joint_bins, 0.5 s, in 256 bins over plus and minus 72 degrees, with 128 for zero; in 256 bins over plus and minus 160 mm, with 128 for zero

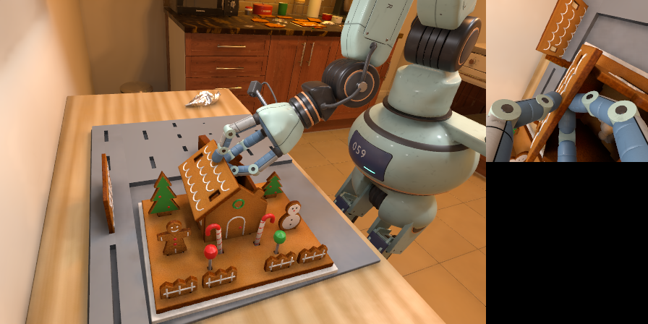R joints -19 31 129 -144 42 -16, 544 97 150, 80 -12 -59, -59 2 -81, 6, tips 0 -15 146, 9 4 144, -7 5 144. Torso joints 311. Base. Camera 706 514 447, -36 -75 -55, -92 37 10

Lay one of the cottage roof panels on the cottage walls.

127 129 130 127 131 130 0 128 128 128 128 128 128 128 128 128 128 128 128 128
